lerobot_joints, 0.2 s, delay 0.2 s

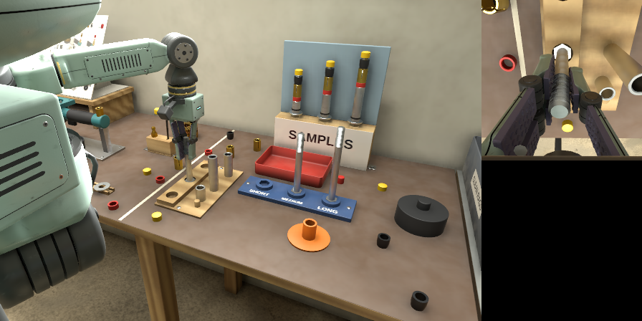R joints -69 103 83 104 76 94 143, 692 132 860, 0 0 -100, 1 -100 0, 14. Torso joints 572. Base. Camera 66 -329 1236, 79 39 -47, 44 -90 -1
{"j1.pos": -69.2, "j2.pos": 102.5, "j3.pos": 82.7, "j4.pos": 104.1, "j5.pos": 76.0, "j6.pos": 94.2, "j7.pos": 143.3, "grip.pos": 11, "t1.pos": 571.7, "forward.pos": 0.0, "left.pos": 0.0, "turn_left.pos": 0.0}

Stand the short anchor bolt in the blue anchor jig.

{"j1.pos": -68.9, "j2.pos": 104.1, "j3.pos": 80.7, "j4.pos": 102.7, "j5.pos": 74.1, "j6.pos": 96.0, "j7.pos": 143.7, "grip.pos": 0, "t1.pos": 571.8, "forward.pos": -0.1, "left.pos": 0.0, "turn_left.pos": 0.0}
